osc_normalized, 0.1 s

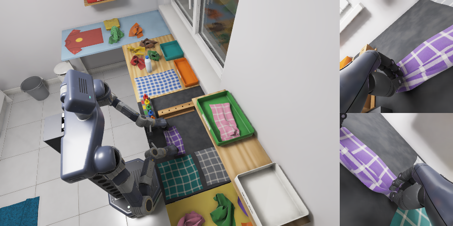R 409 -50 36, 20 1 -98, 96 22 20, 0, tips 17 43 123, 24 57 126, 2 52 123, -10 43 56, -22 42 51. L 408 153 36, 20 0 -98, -98 -1 -20, 0, tips 19 -47 121, 25 -59 126, 6 -51 123, -11 -43 56, -22 -42 51. Base. Camera 293 -591 1338, 12 55 -82, 95 -30 -6

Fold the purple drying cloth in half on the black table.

[-0.028, -0.005, -0.006, 0.001, 0.018, 0.012, 1.00, 0.000, 0.000, 0.000, 0.000, 0.000, 0.000, 0.000, 0.000, 0.000, 0.000, 0.000, 0.000, 0.000, 0.000, 0.000, -0.023, -0.009, -0.013, 0.002, 0.012, -0.002, 1.00, 0.000, 0.000, 0.000, 0.000, 0.000, 0.000, 0.000, 0.000, 0.000, 0.000, 0.000, 0.000, 0.000, 0.000, 0.000, 0.000, 0.000, 0.000]
